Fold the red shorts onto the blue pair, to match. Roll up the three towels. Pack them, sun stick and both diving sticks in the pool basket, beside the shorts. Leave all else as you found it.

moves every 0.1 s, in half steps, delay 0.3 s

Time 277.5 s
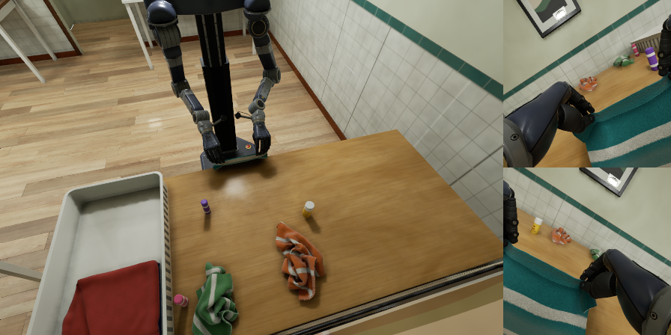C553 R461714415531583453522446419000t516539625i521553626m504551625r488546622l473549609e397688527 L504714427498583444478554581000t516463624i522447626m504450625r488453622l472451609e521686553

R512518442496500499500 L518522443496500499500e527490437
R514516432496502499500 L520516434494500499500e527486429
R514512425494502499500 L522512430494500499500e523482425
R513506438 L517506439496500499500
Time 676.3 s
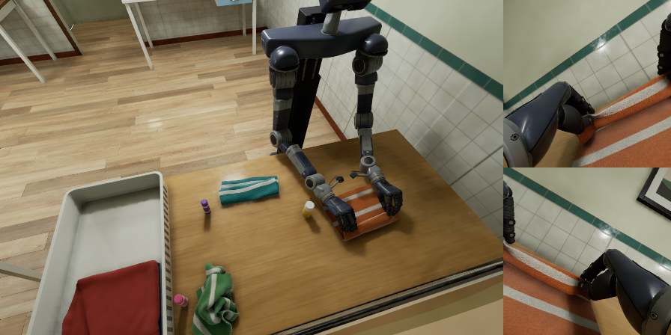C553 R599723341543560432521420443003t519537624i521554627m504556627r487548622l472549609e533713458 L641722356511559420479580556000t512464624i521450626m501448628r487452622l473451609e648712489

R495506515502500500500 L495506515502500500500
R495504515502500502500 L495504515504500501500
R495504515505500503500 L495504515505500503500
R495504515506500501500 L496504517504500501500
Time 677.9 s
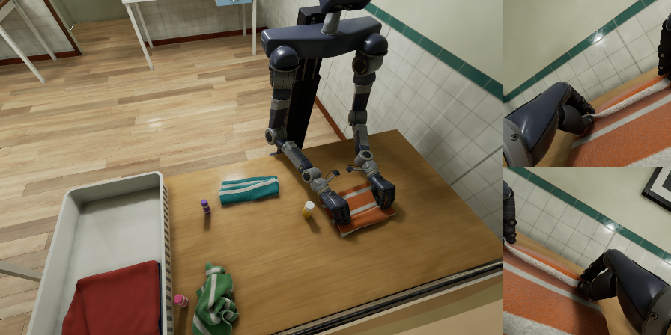C553 R596727349542567438524427436003t519537624i521554627m504556626r487548622l472549609e527714463 L639727365510566426477574563000t512464624i521450626m500447628r487452622l473451609e644715496

R497498507516500507500t497482500i499518498m500511500r501512499e479492478 L497498507515500505500i499483498m502487498r501488499
R497498507516500507500t499494499i500508498r501507499 L495500507515500505500t500506500i500494500m501492500r501493499l501494499
R497500507515500505500t500497500i500502499m500502500l500502500 L497500507516500507500i500499500
R499500506515500505500t500498500r500502500l500501500 L497500507516500507500
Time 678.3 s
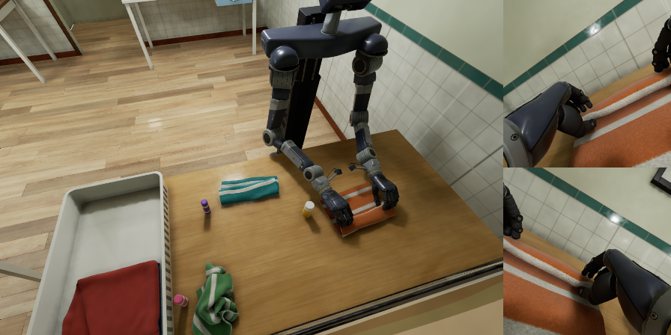C553 R596727350538575447526436428037t515521625i521572626m504573625r486572622l472575610e523713458 L639727366506575434473565571037t515480625i521426626m503429626r486428622l471426610e646714495

R499498506516500507500 L497500507515500505500i500501500
R498498509516500507500e488488474 L497498507515500505500
R497498507515500505500 L497498507515500505500t499502500
R497498507515500505500t500498501 L497498507516500507500
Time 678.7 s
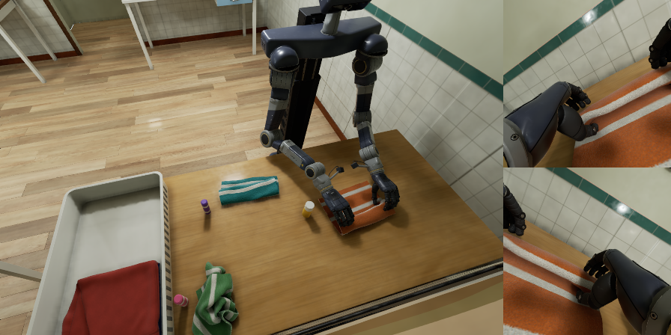C553 R595727352535583456529446421043t515518624i521577625m504576625r487577621l472578609e520711454 L638727367503582443470555578043t515481625i521424625m504423625r487423621l472421609e649713492

R498498509515498505500 L497496507516500507500
R500496508514498507500 L497496507515502505500
R497496507516500507500 L497498507515502505500t501500500
R497496507515500505500t500501500 L497496507515500505500e520484477
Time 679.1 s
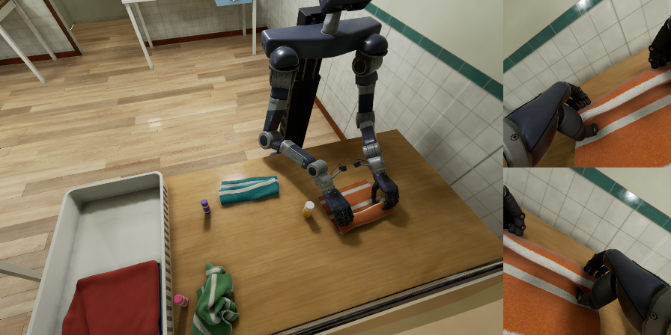C553 R595727353531589467531457415045t515516624i521577625m504576625r487577621l472579609e519709449 L638727369499589454468543584044t515483625i521424625m504423626r487423621l472421609e652711488

R497496505515500505500 L497496507516500507500t500499500
R499494504513500505500 L501494506515500505500
R499488504509500504500 L499488504509500502500
R500482502 L498482502
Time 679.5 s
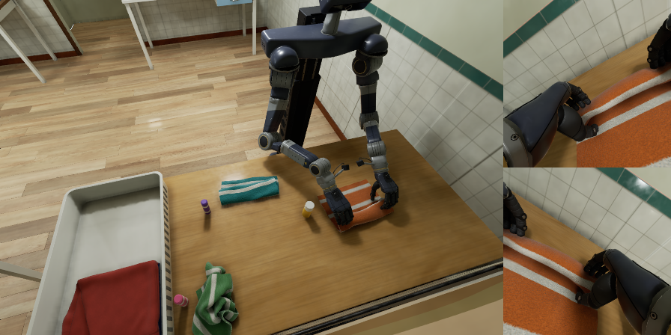C553 R594727355527594478533469411045t515516625i521577625m504576625r487577621l472579609e518706444 L637727370495593465467532589044t515483625i521424625m504423626r487423621l472421609e656708484

R500474502 L500474502
R498468502 L500468502
R498464502 L500466502
R500466500 L500466500
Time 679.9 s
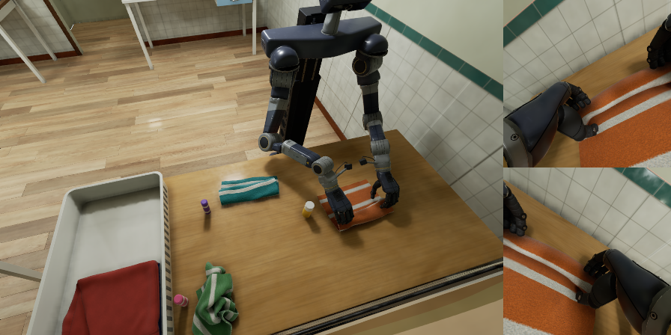C553 R594724355525595483534475409045t515517625i521577625m504576625r487577621l472579609e518704441 L637724371493595470466526591044t515482625i521424625m504423626r487423621l472421609e657707482

R500480500 L500478500
R500492502 L498492502
hold
hold
